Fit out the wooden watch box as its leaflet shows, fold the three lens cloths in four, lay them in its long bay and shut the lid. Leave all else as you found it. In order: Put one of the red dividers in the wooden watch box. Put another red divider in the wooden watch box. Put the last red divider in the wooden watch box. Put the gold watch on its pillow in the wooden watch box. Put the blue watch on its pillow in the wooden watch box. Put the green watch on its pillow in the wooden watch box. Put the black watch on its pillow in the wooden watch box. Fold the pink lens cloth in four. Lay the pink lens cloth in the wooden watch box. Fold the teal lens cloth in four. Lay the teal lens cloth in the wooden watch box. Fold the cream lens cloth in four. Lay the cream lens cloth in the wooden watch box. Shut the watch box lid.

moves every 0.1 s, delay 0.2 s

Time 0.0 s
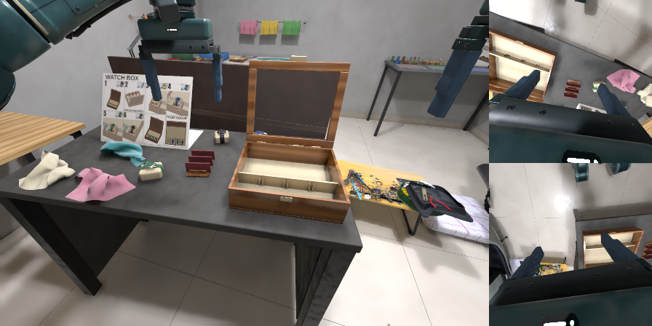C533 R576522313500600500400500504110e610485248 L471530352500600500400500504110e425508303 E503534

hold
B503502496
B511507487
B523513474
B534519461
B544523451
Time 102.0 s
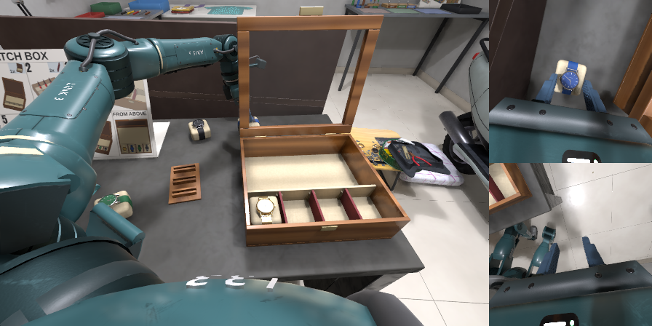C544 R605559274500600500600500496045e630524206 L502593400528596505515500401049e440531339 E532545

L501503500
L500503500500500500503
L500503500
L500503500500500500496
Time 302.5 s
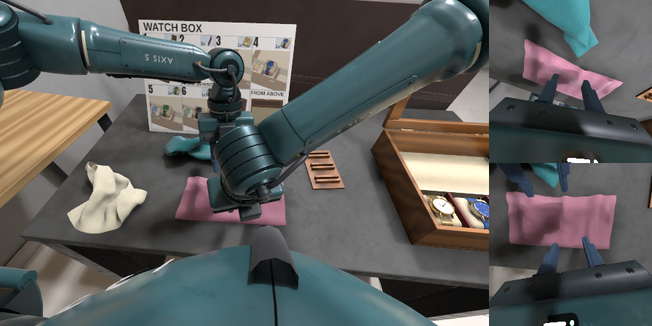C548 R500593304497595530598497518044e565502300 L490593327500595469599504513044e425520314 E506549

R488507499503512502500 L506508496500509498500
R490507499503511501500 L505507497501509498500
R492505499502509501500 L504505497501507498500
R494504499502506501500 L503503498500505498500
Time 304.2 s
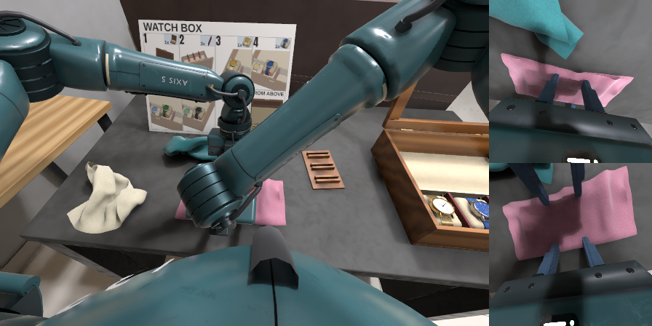C548 R492602303503593536600500492044e549508303 L494602324498596471600500492044e428525316 E506549

hold
R500500500
hold
R500501500 L500502500
R500504500e497499499 L500504500
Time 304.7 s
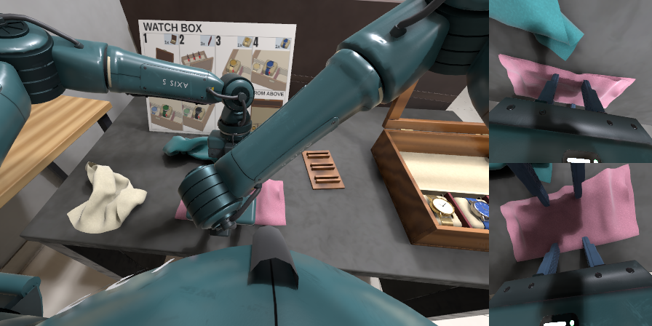C548 R492602304503593536600500492044e549508303 L494603324498596471600500492044e428526316 E506549

R500505500 L500505500
R500505500 L500504500
R500505500 L500504500
R500500500 L500500500
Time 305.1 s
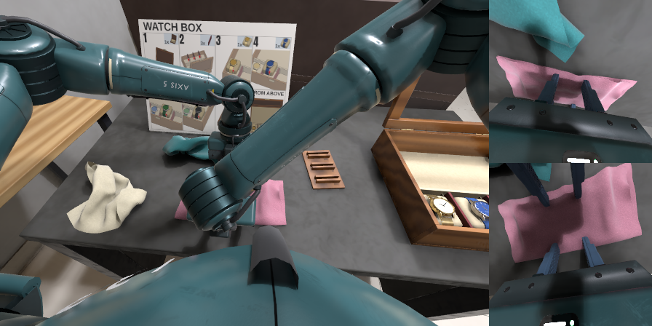C548 R493604304503593536600500491044e548508303 L494604324498596471600500492044e429526316 E506549

hold
hold
hold
hold
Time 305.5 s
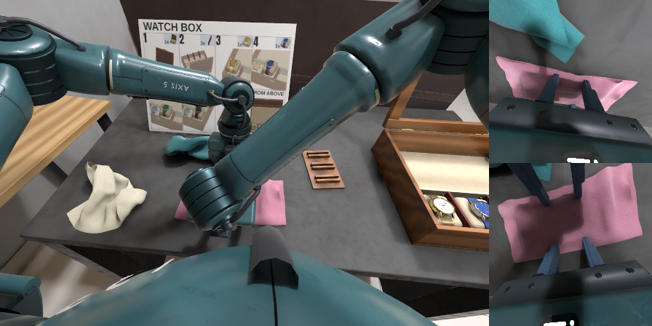C548 R492604304503593536600500492044e548508303 L494604324498596471600500492044e429526316 E506549

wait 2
R501501500 L500501500
R501502500 L500502500
L500503499
L500504499
R500503500
R500503501500500500490 L500503499500500500490
hold
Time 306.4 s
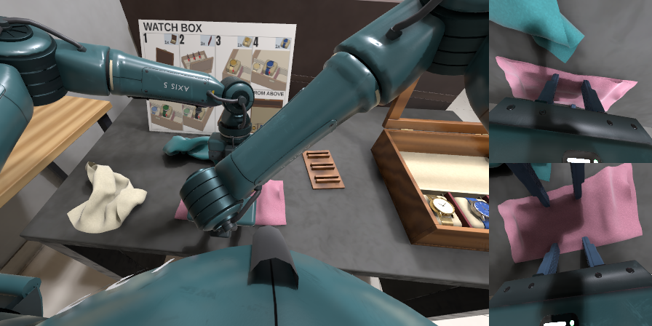C548 R493604304503593536600500492044e548509303 L494604324498596471600500492044e429527316 E506549

hold
R501503500500500500497 L500504500499500500497
hold
L500503500
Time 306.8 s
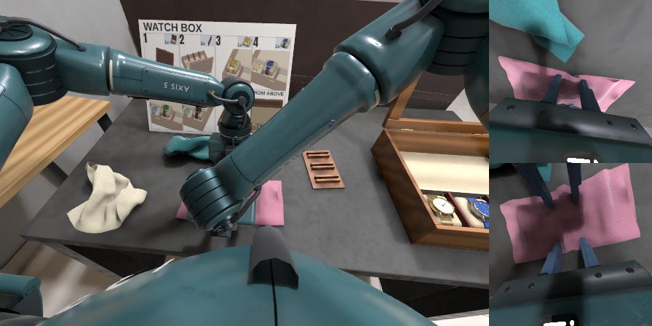C548 R492604304503593536600500492032e548509303 L494604324498596471600500492032e429527316 E506549

R500503500499500500490 L500503500500500500490
hold
hold
R500502500
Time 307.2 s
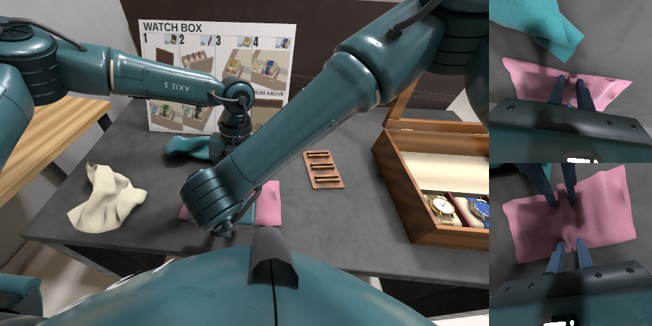C548 R493604304503593536600500492022e548509303 L494604324498596471600500492022e429527316 E506549

R500502500500500500490 L500504499500500500490
R500503500
R500503500500500500497 L499503499500500500497
hold
R500503500499500500495 L500503500499501500494
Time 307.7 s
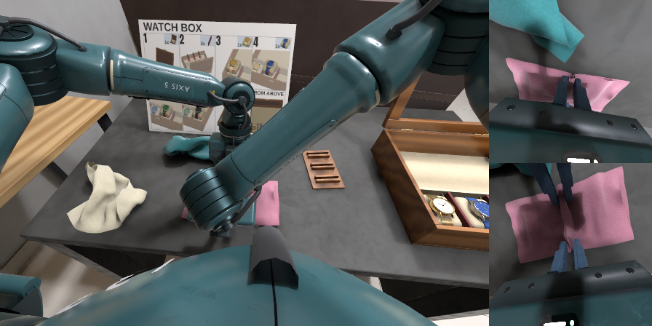C548 R493604304503593536600500492012e548509303 L494604324498596471600500492012e429527316 E506549

R500503500499500500495 L500503500499501500494
L500504499500500500495
L500504499500500500495
hold
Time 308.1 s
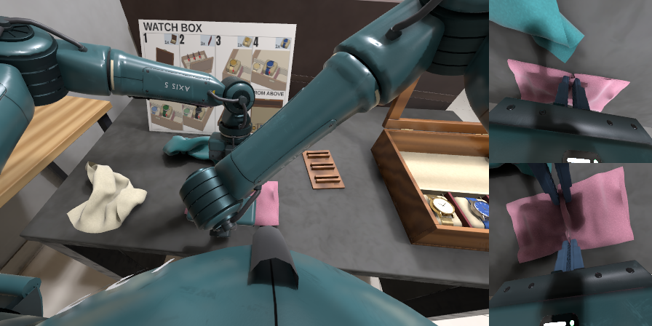C548 R492604304503593536600500492003e548509303 L494604324497596471600500491009e429527316 E506549

L500503500
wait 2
L500504499
hold
L500503500
hold
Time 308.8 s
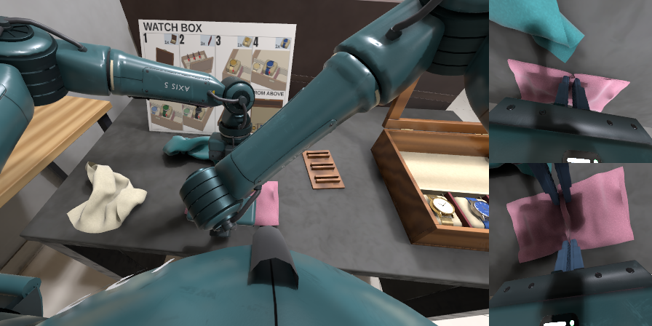C548 R492604304503593536600501492003e548509303 L494604324497596471600500491008e429527316 E506549

hold
L500504499
hold
L500503500
hold
hold
L500504499
hold
L500503500
hold
hold
L500504499
hold
L500503500
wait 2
L500504499
hold
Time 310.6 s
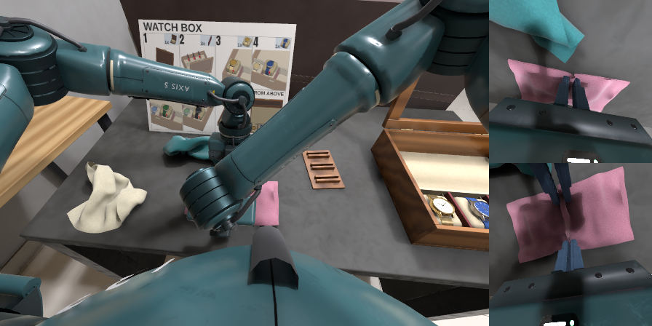C548 R492604304503593536600501492003e548509303 L494604324497596471600500491008e429527316 E506549

L500503500
hold
hold
L500504499
hold
hold
L500503500
hold
hold
L500504499
hold
hold
L500503500
hold
hold
L500504499
hold
hold
R501504500
L500503500
R501503500
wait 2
R501501500 L500502499
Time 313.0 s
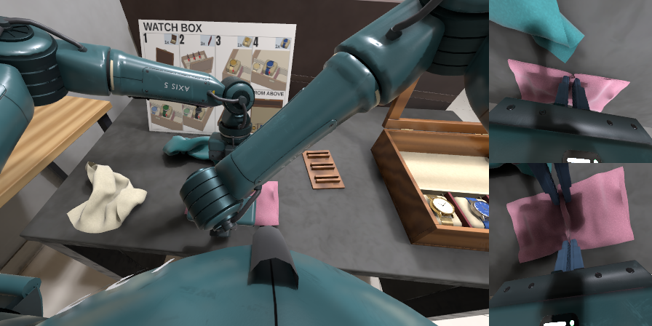C548 R492604304503593536600501492003e548509303 L494604324497596471600500491008e429527316 E506549

R501499500 L500499499
R500496500500500499500 L500496500
R500493500500500499495 L500493500
R500491500 L500490500
R500489500 L500488500
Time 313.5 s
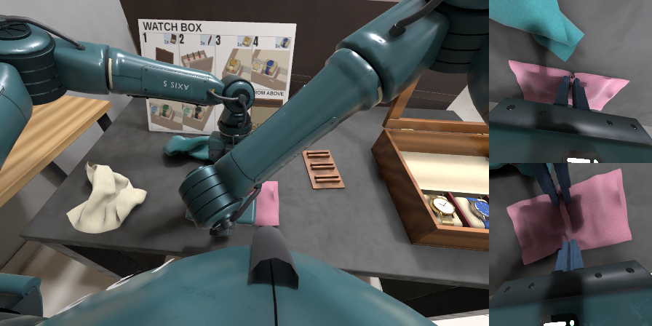C548 R493602304503593536600500492002e549508303 L494603324497596471600500491008e429526316 E506549

R500487500 L500487500
R500485500 L500485500
R500484500 L500484501
R500485500 L500484501
